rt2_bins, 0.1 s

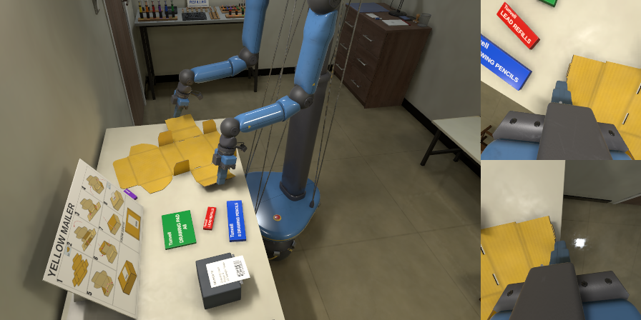R 482 -270 45, 27 -18 -95, -5 -98 17, 0. L 482 262 45, 28 17 -95, 5 -98 -17, 0. Base. Camera 841 1096 929, -36 -67 -65, -89 46 2

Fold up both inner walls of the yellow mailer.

0 128 132 132 154 127 128 255 128 124 132 102 128 128 255 128 128 128
